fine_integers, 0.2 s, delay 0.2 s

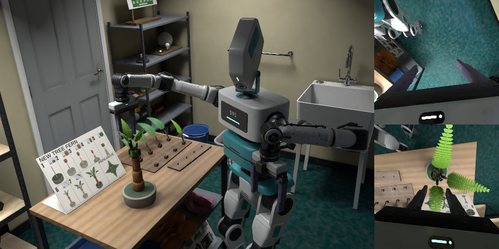R 579 -238 350, 0 3 -100, 97 26 1, 60. L 308 429 288, 0 0 -100, 0 100 0, 128. Base. Camera 1046 1236 1069, -43 -80 -41, -87 49 -4
57941,-23835,34958,-19057,-24767,-362,6038,30796,42919,28763,-23,31408,-3,12800,0,0,0

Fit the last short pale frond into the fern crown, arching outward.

57981,-23799,38003,-19056,-24766,-337,6065,30812,42924,28760,-26,31411,1,12800,-1,6,3
